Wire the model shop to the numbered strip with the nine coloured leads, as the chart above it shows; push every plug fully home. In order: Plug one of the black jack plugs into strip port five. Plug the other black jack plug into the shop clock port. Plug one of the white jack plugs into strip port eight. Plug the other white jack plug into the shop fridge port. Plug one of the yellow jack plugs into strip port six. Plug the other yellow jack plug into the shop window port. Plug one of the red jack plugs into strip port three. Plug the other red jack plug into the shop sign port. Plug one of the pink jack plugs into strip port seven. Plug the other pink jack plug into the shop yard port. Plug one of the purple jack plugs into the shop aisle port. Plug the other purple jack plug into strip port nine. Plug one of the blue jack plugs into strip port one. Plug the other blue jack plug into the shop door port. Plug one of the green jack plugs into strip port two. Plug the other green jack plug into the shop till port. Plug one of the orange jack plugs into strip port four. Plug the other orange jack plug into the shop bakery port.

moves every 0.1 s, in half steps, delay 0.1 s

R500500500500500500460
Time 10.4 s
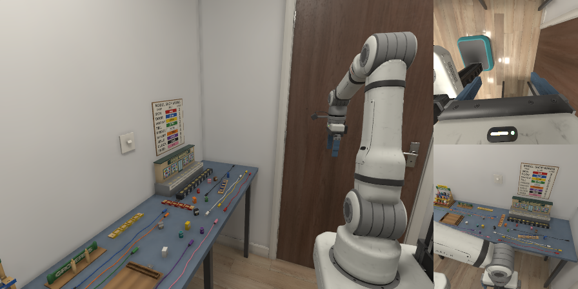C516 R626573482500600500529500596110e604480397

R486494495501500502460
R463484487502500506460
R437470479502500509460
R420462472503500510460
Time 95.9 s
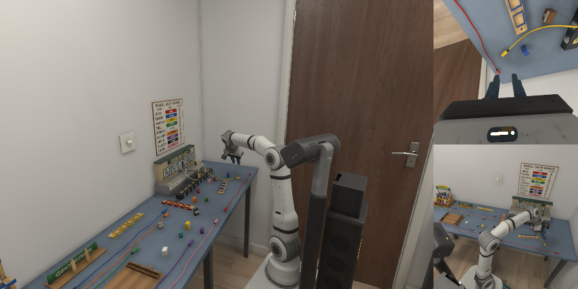C516 R532621582527583550414497551026e564574473

R513500501504492491500
hold
hold
hold
hold
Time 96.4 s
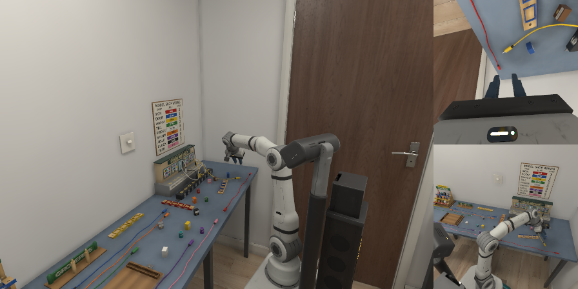C516 R533621582528581552412500548026e565573472

R499504502500508500500
R497508505501518498500
R493514507502524497500
R493518507503530495500
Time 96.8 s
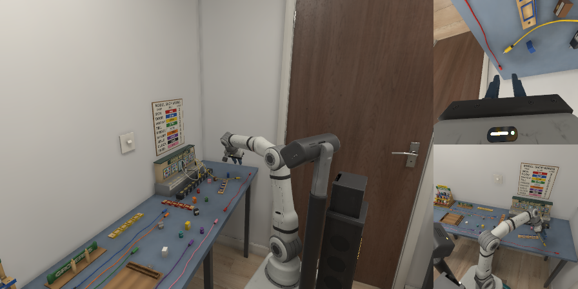C516 R533623583535580549418501557026e562574475

R493520507503534495500
R493522507503536495500
R493522507502536497500
R494522510502538497500
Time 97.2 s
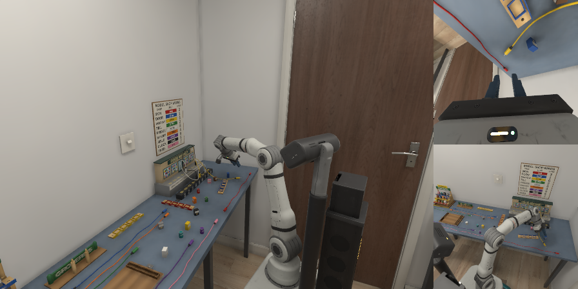C516 R531627585549577540436501576026e555577484

R494522510503538495500
R493522507503536495500
R491522506503536495500
R493522507503536495500
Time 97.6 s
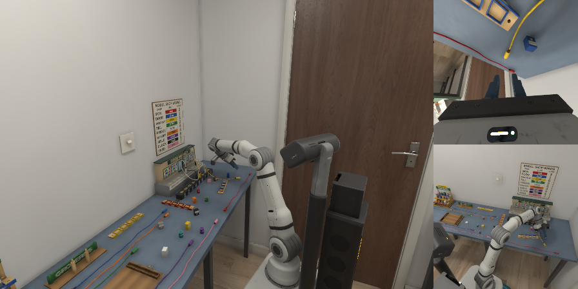C516 R530632586561575526459501591026e547583494

R492522509503534495500
R494518506502532497500
R494516506502528497500
R497512505502520497500
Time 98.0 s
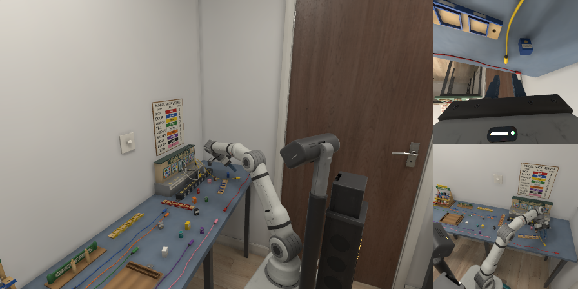C516 R528636588568572513482500598026e541589504

R499506502501510498500
R500502500500504500500
hold
R500500500
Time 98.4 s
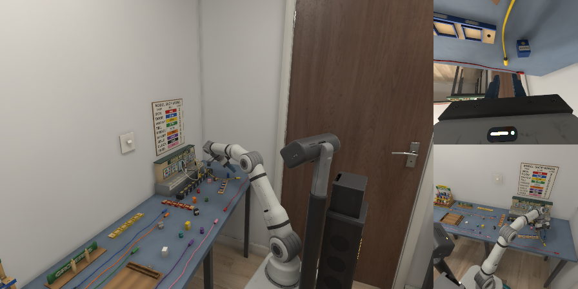C516 R528637588569572509487500599026e540591506

hold
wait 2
R509512501
R517528504
R523540505500502500500
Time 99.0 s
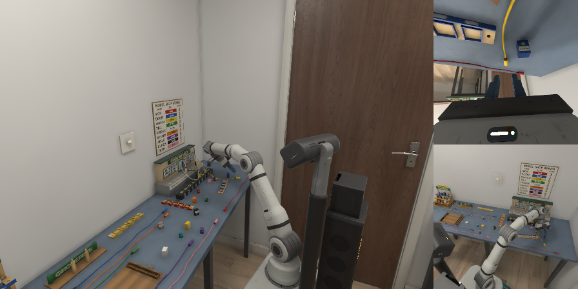C516 R529639588569572509487500599026e541591505

R523546505
R516544505
R508538503
R504528500
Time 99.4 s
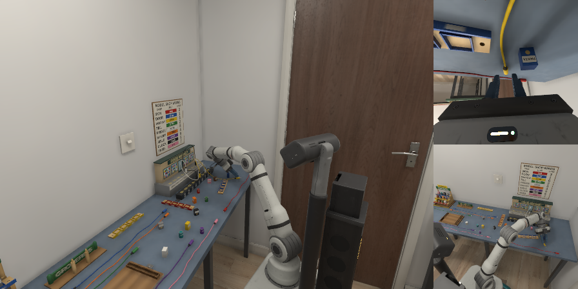C516 R533648589569572509488500599026e542591506

R502518501
R500508500
hold
R500506500500500500474
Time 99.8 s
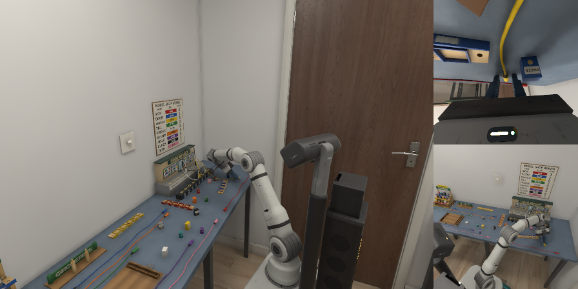C516 R533651589569572509488500599026e542591507

hold
hold
R499506502499500502500
hold
hold
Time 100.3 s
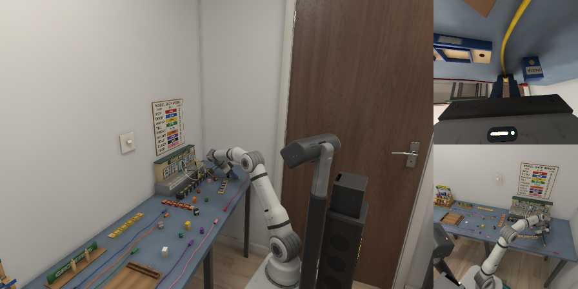C516 R533651589569572508488500599011e542591507

hold
hold
R501490503502500504500
R501472503505500508500
R503446499509502513500
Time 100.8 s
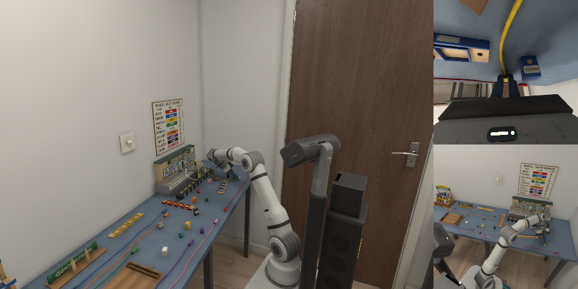C516 R533650589568573509488499599011e542591507

R501430498513504518500
R501416498515506524500
R501408498519506529500
R501404498521506530500
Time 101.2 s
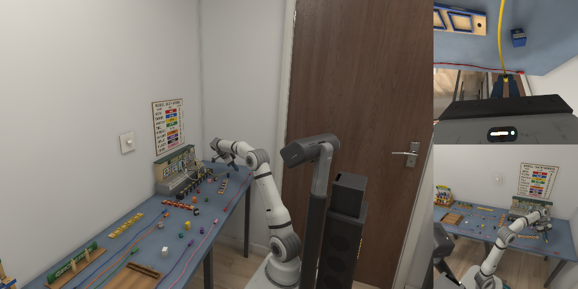C516 R533632589554582516493486599011e549585499

R501404498522506533500
R500404500522506533500
R503400499523506531500
R503400499523506531500
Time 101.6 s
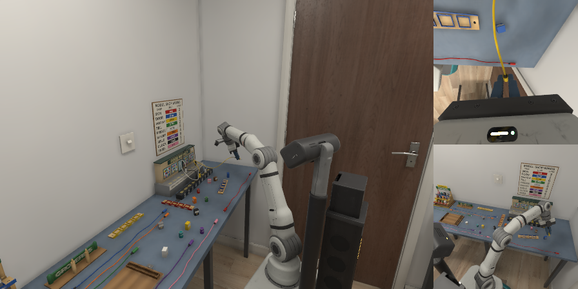C516 R534611589535589528503469595011e555580492

R501400498522504533500
R500400500520504532500
R494402498520504532500
R476414497517504532500
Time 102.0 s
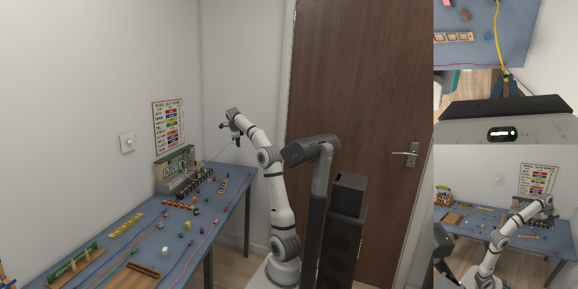C516 R533589589514590541516457589011e559578489

R457430494516500531500
R429452492513496532500
R408464488510492533500
R393476486506490532500
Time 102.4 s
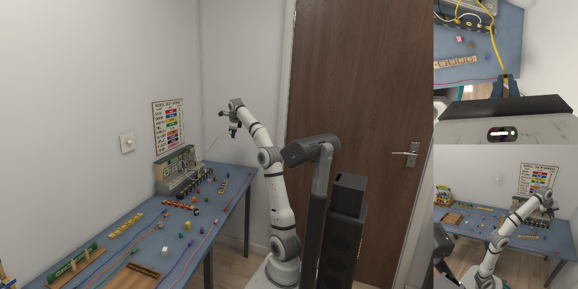C516 R519577587492587550525453585011e558578489

R385486483504490531500
R384496480502492530500
R390508475498492529500
R400526471494492527500
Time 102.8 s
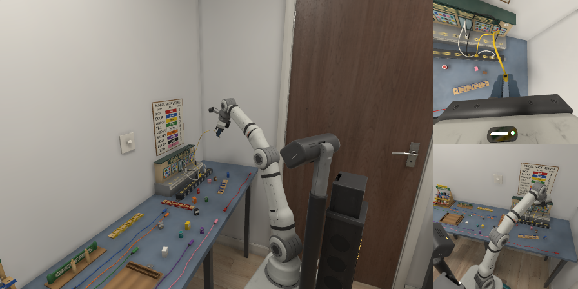C516 R495576583471582549529459586011e554579488

R406542466493494526500
R410556459489496524500
R414566457488496523500
R417570456486496522500
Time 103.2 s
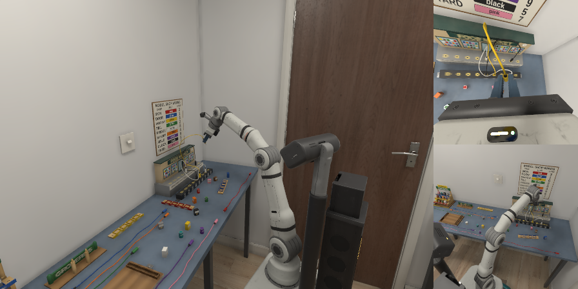C516 R475587575455578543533470589011e555577482

R417570456486496522500
R416570458487498520500
R418568457485500519500
R420570458485500519500
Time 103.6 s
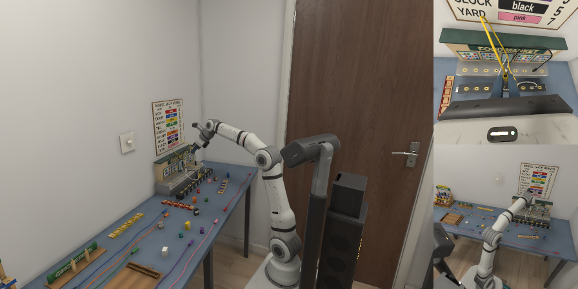C516 R457601566443574535536484592011e553576479

R424570463486500517500
R436570473488502516500
R450566482490502512500
R468560491493502507500
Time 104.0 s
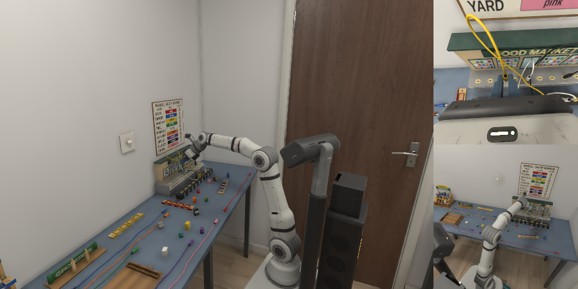C516 R443616560435570529538497592011e550577479

R481554500495502504500
R492542502
R497528501
R500514500
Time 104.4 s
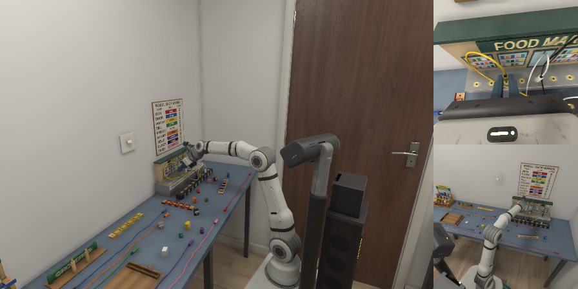C516 R441625560434569528539500592011e548578480

R500504500
hold
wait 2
R500506500
R497514501
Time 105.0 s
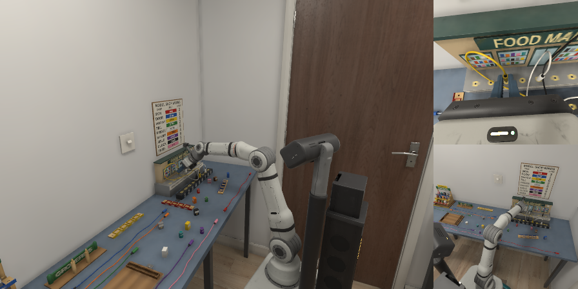C516 R440626560434569528539500592011e548578480

R497520501
R500520500
R500522500498500499500
R499526502498500496500
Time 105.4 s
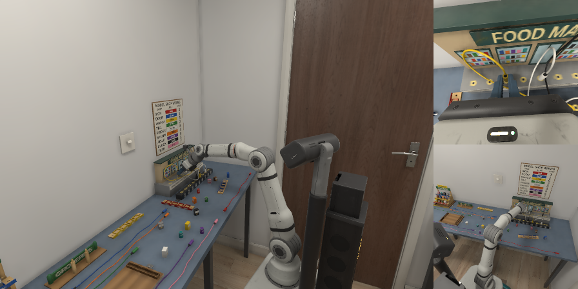C516 R440629560434569528539500592011e548578481

R499532502
R499532502498500496500
hold
hold
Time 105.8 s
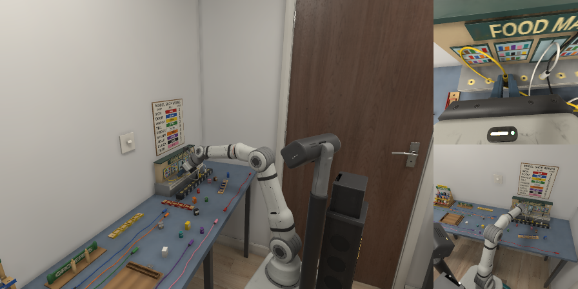C516 R440632560434569528539500592010e547578481

R499510502498500496500
R500502500498500499500
R500500500
hold
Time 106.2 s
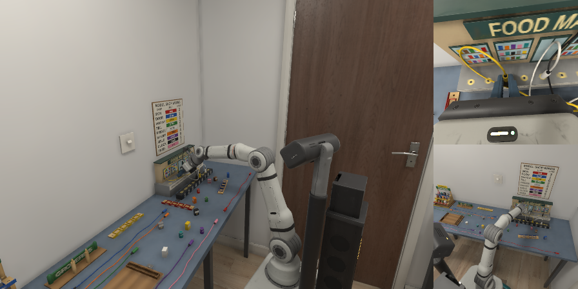C516 R440632560434570528539500592010e547578481

hold
R500500500500500500512
hold
hold
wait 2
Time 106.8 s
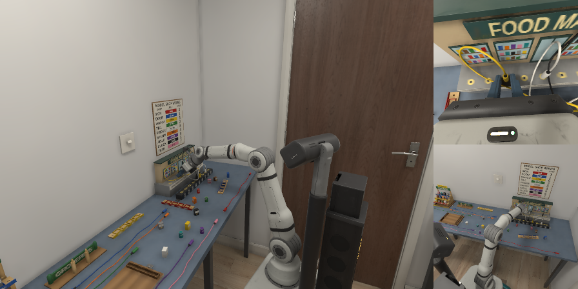C516 R440632560434570528539500592022e547578481

hold
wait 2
R512488496
R523476491
R533464486497502498500
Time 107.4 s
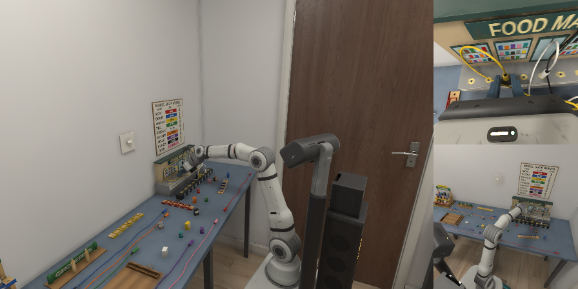C516 R442630559434570528539500592022e549578479

R536462485493506496504
R539456484487510494500
R540452483482514491500
R539454484476518489500
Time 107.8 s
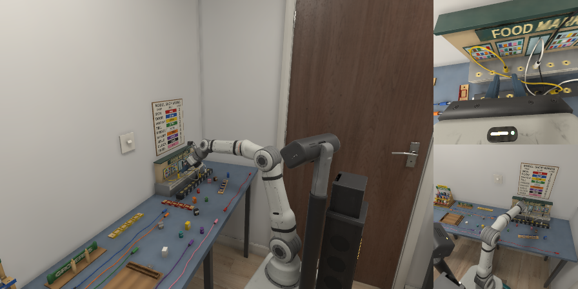C516 R449622556438574526544505590026e553576476

R537458483473520487500
R536472481471520486500
R536484473471522486500
R539498468471522486500
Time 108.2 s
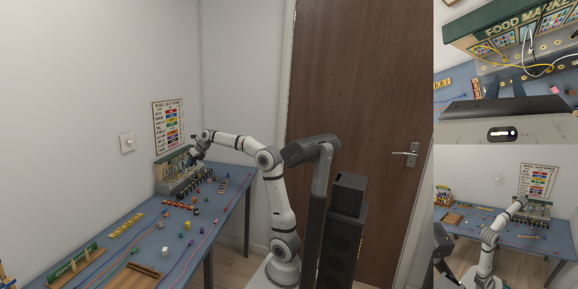C516 R458614551450585518560519578026e555576476

R540510464471520486500
R542518460471520486500
R542520460471522486500
R545520460473522487500
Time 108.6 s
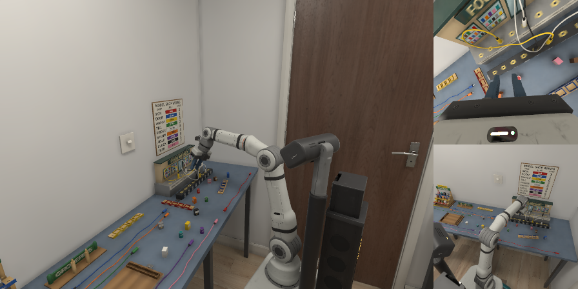C516 R467617543460592506574528562026e557575474

R544522462471520486500
R542520460470520488500
R542520460470520488500
R543518459471520486500
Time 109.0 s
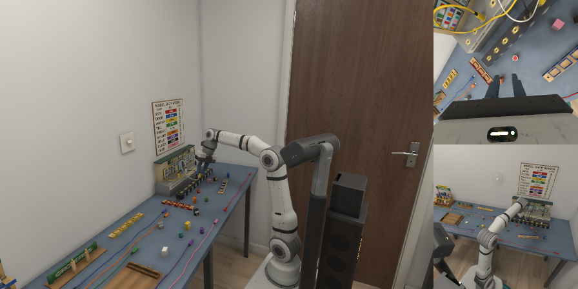C516 R477621534468595492584532543026e560574472

R542520460471520486500
R542520460471522486500
R542518460471522486500
R542520460471520486500
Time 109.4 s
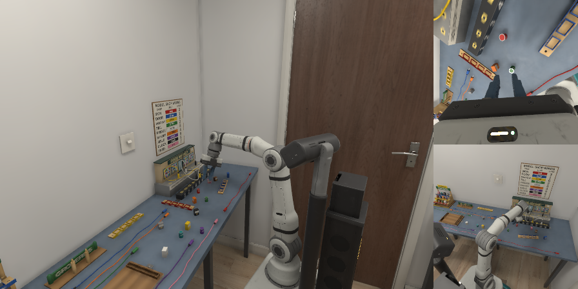C516 R486625525475594476593530522026e562573470

R542520460471520486500
R542518460471522486500
R542518460471522486500
R544520462471520486500
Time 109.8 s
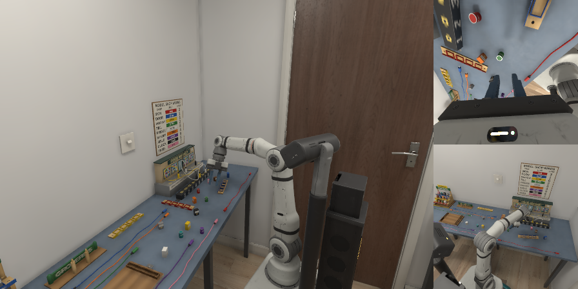C516 R494629518479590462597524503026e565573468

R542520460473520487500
R542518460473520487500
R542518460470520488500
R540518464473520487500
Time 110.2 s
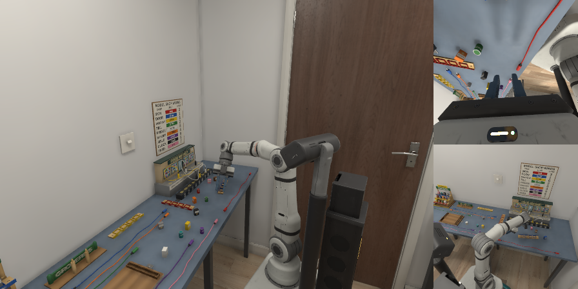C516 R504634508479581445597512481026e569572465

R536516466474518488500
R530512472478514490500
R523510479484512492500
R513506487
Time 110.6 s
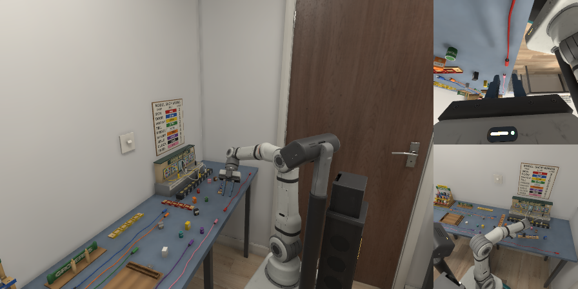C516 R510637502478572435595501469026e571572462

hold
hold
hold
hold
R495514492498504499500
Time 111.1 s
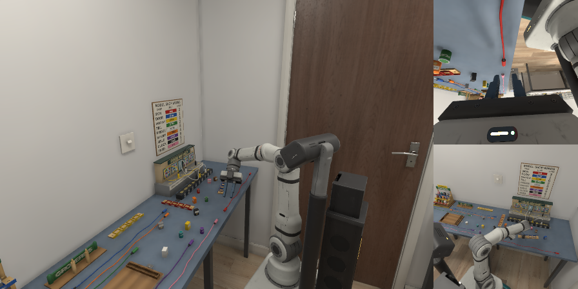C516 R511637501478572434595500468026e571572462

R492528483498506499500
R491540477500508500500
R489546476500510500500
R492544483500508500500
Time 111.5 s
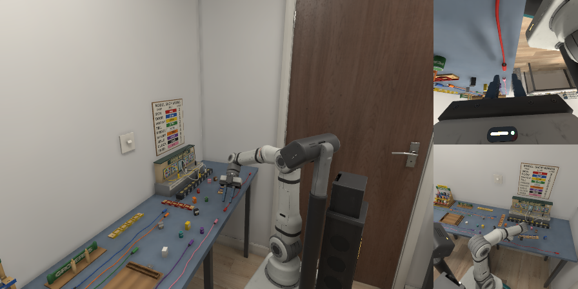C516 R509644497475572435593500464026e572572461

R495538492
R499528497
R500518500
R500508500
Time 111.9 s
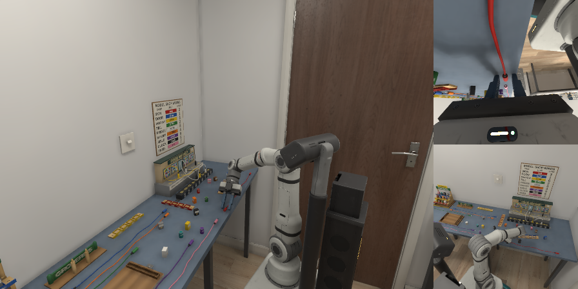C516 R508651496473572436592500461026e571572461

R500506500500500500473
hold
hold
hold
hold
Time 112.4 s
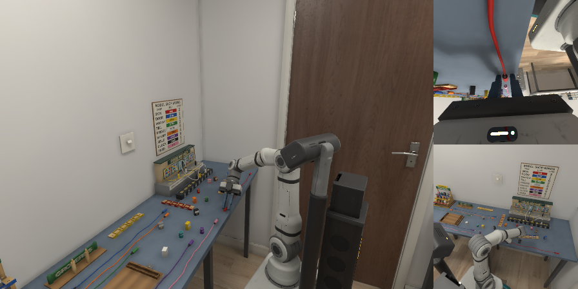C516 R509651496473571435592500461012e571572462

hold
hold
hold
R498494499504500500500
R498480499508500503500
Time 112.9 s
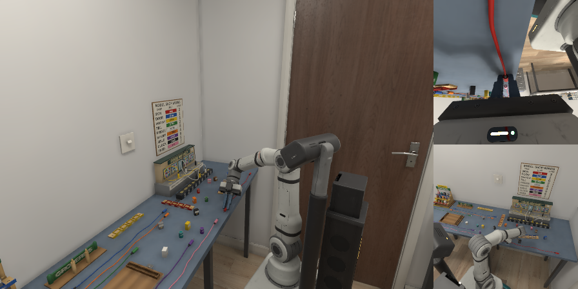C516 R509651496473571436592500461011e571572461

R498460499511496509500
R497448498515492514500
R495440497518486516500
R493436496518480516500
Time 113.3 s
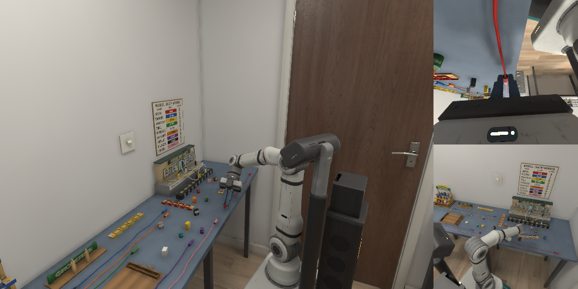C516 R508644496470575441593509464011e575572456

R492432497517478518500
R491432499516476520500
R492430497515474517500
R492430497514474516500
